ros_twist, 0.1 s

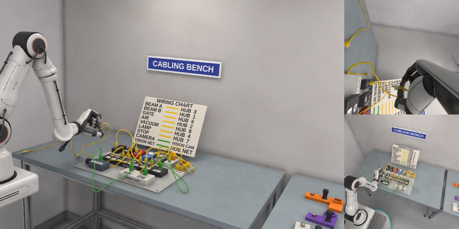R 686 11 179, 85 -38 -36, 52 71 47, 0, tips 25 50 154, 27 79 156, 9 64 89, -15 61 80, -31 59 72. Base. Camera -623 -1128 671, 85 48 -22, 50 -87 6

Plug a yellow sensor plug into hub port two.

twist: {linear: {x: 0.031, y: -0.081, z: -0.023}, angular: {x: -0.32, y: 0.40, z: -0.49}}
gripper: {position: 0.000}
thumb: {thumb_x: 0.000, thumb_y: 0.000, thumb_z: 0.000}
index: {index_x: 0.000, index_y: 0.000, index_z: 0.000}
middle: {middle_x: 0.000, middle_y: 0.000, middle_z: 0.000}
ring: {ring_x: 0.000, ring_y: 0.000, ring_z: 0.000}
little: {little_x: 0.000, little_y: 0.000, little_z: 0.000}
cmd_vel: {linear: {x: 0.000, y: 0.000}, angular: {z: 0.00}}
